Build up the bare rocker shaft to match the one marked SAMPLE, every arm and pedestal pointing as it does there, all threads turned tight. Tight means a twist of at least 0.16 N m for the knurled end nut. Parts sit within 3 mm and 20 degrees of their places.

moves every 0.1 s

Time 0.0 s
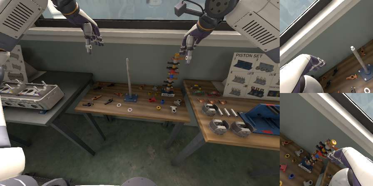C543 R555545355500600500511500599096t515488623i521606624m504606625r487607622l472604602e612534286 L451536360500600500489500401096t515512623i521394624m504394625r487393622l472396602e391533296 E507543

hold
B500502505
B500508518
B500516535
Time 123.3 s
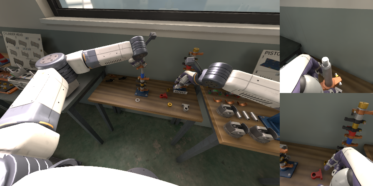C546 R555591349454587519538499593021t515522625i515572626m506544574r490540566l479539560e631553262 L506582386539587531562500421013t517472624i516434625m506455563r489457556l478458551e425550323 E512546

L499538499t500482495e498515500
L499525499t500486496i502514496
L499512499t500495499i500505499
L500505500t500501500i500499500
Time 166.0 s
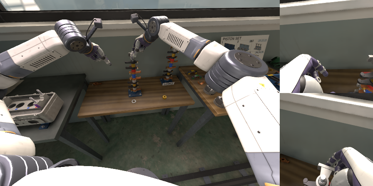C546 R491565388451587493486500599033t516513625i515578625m507545562r490542556l478542551e567539302 L457565370544587524547500412024t516480625i515426625m506456574r490460566l478461560e380549293 E512546

R500511500t500505500i500495500e504504500
R500505500t500499500i500501500r500499500
Rt500497500i500503500r500499500
Rt500495500i500505500
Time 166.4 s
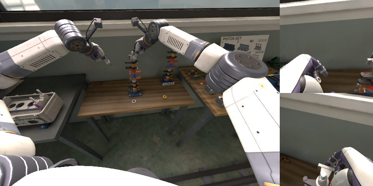C546 R491567388450587493486500599038t516511625i515581626m507545562r490541556l478542551e568540302 L457565370544587524547500412024t516480625i515426625m506456574r490460566l478461560e380549293 E512546

Rt499493500i500508500m500499505r500500503l500499504
Rt499496500i500506500m500498507r500499504l500499503
Rm500499508r500499507l501498506
Rm500500506l501499503
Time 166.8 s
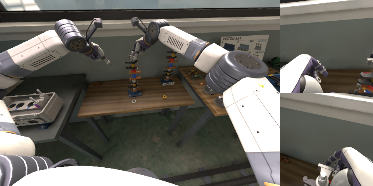C546 R491567388450587493486500599045t515506625i515587626m507543570r490540562l478540556e568540302 L457565370544587524547500412024t516480625i515426625m506456574r490460566l478461560e380549293 E512546

Rm500500504r500500504l500500503
Rm500500503r500500502l500500502
R501499500r500500502 L500501501t499506500i500494500
R504491501 L497509508499496501500t499509500i500491500
R509483501l501500501 L493519517498492502500
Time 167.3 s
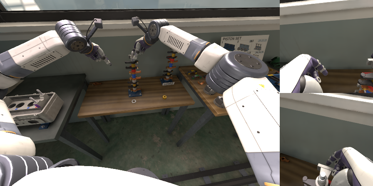C546 R492566388450587493486500599045t515506625i515588626m507543574r490540566l478539559e568540302 L456566372543587524549500413032t515485625i515421625m506456574r490460566l478461560e381549293 E512546

R517482503 L488531527497486503500
R522486503 L484538533497482504500
R516492502 L480543536497480505500
R507497501 L477545536496479505500
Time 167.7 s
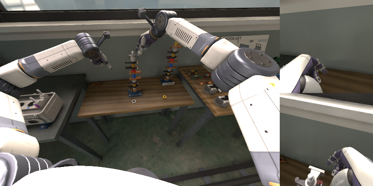C546 R499560389450587493487500599045t515506625i515588626m507543574r490540566l479539559e571538301 L449581385532590529567499426037t515489625i515417625m506456574r490460566l478461560e386552300 E512546

L474546535496478504500e521509521
L471545534496479504500e522508520
L470543531495479504500
L469543529495479504500
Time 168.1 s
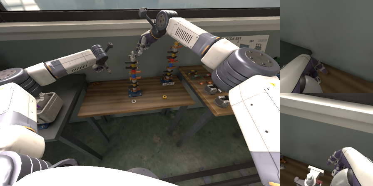C546 R499560389450587493486500599045t515506625i515588626m507543574r490540566l479539559e571538301 L437600399518594530587499450038t515489625i515417625m506456574r490460566l478461560e396557308 E512546

L469542527496481503500
L468540525496482502500
L469537521496485502500
L469534516497488501500
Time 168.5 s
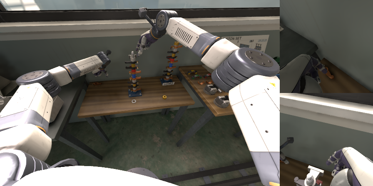C546 R499560389450587493486500599045t515506625i515588626m507543574r490540566l479539559e571537301 L424617409508596527596499473038t515489625i515417625m506456574r490460566l478461560e406563315 E512546

L469530509498491501500
L470526503e502509500
L478523500500498500500e499507499
L484520499e498506498
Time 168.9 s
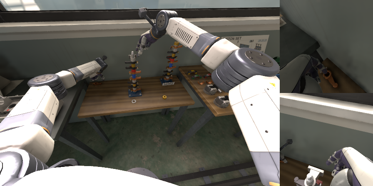C546 R499560389450587493486500599045t515506625i515588626m507543574r490540566l479539559e571538301 L412629411505597525598500482038t515489625i515417625m506456574r490460566l478461560e409568316 E512546

L492513499
L497505500
hold
hold
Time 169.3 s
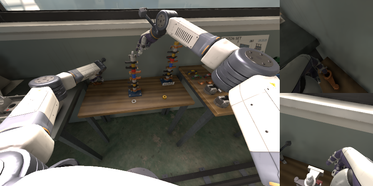C546 R499560389450587493486500599045t515506625i515588626m507543574r490540566l479539559e571538301 L410632411505597525598499482038t515489625i515417625m506456574r490460566l478461560e409569316 E512546

L498506501500499501500e505501500
L496514501500498501500e508503502
L497518501
L498517500
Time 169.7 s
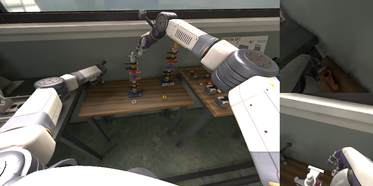C546 R499561389450587493486500599045t515506625i515588626m507543574r490540566l479539559e572538301 L409638411504597525599500484038t515489625i515417625m506456574r490460566l478461560e411572317 E512546

L499510500
L501505500
L508501497
L515500493
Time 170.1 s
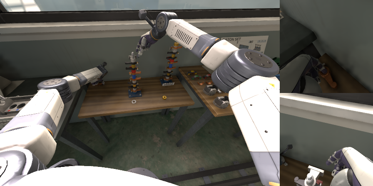C546 R499561389450587493486500599045t515506625i515588626m507543574r490540566l479539559e572538301 L410641411504597525599500484038t515489625i515416625m506456574r490460566l478461560e412573317 E512546

L520500490
L522500490
L523500490
L524500490500501499500
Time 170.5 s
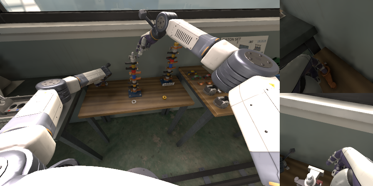C546 R499561389450587493486500599045t515506625i515588626m507543574r490540566l479539559e572538301 L419641407504597525599500484038t515489625i515416625m506456574r490460566l478461560e411573316 E512546

L523500489
L523500489e501498501
L524500489e503498502
L523500490i500502501e504499502
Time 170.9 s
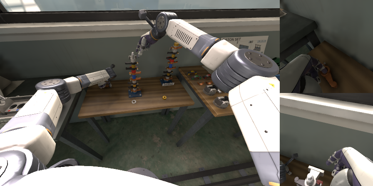C546 R499561389450587493486500599045t515506625i515588626m507543574r490540566l479539559e572538301 L428641402505597526599500483038t515489625i515416625m506456574r490460566l478461560e411573316 E512546

L521501491
L518501492500501500500i500502500
L511500495
L504500498
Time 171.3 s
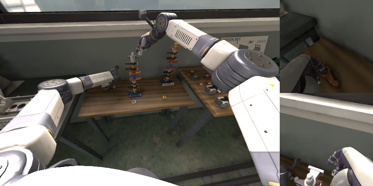C546 R499561389450587493486500599045t515506625i515588626m507543574r490540566l479539559e572538301 L436641399505596526598500482038t515490625i515417626m506456574r490460566l478461560e412574316 E512546

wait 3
Ri500501500
Rt500496500i500506500
Rt500489500i500512500
Rt500485499i500515499
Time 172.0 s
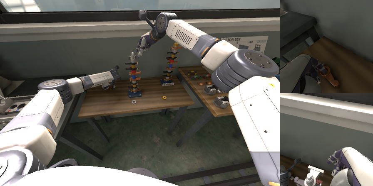C546 R499561389450587493486500599054t515501625i515595626m507543574r490540566l479539559e572538301 L436641399505597526598500482038t515490625i515417625m506456574r490460566l478461560e412574316 E512546

Rt500487498i501511498 Li499500500
Ri500505498
hold
Ri500501500
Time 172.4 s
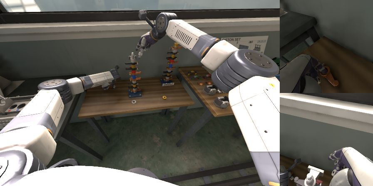C546 R499561389450587493486500599071t515488623i515605624m507543574r490540566l479539559e572538301 L436641399505597526598500482038t515490625i514417625m506456574r490460566l478461560e412574316 E512546

Li501500500
Rt500506502i500494502 L500499500
R509499496500503500500t500516501i500482499 L499492500499501500500
R520497490500506500500t500515499 L498484501499502500500
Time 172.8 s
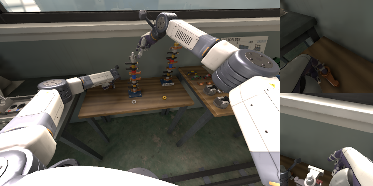C546 R500561388450587494488500599060t515495625i515597625m507543574r490540566l479539559e574538300 L436640399505597525598500481038t515490625i515417625m506456574r490460566l478461560e412573316 E512546

R532499483500512500500t500510497i500488492 L493481501497507501500
R537506477500516500500t500507493i501488484 L489484500493514502500
R533519476500519500500t501511486i501490486 L488489503490521504500
R523531479500520500500t500510486i500497493e532495484 L490494506489525505500t501497500i500503500
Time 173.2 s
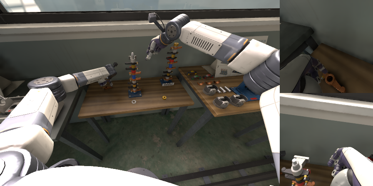C546 R514564381450587505509499600035t516511617i516577609m507543574r490540566l479539559e593535294 L432634399506599516593500464038t515490625i515417625m506456574r490460566l478461560e407569315 E512546

R510546483499520500500t500504491i500499498e517500492 L491497507490525505500t501496500i500505500e492490498
R499554486499519500500t499499500i500499499 L492497505491522505500t500496500i500505500
R490559487499518500500t500502502i501495498m500500499r500500499l500500499 L493501502494517504500t500496500i500505500
R486557489500516500500t500501500i500499500m499500500r500499500l500499500 L494508499496511503500t500496500i500504500
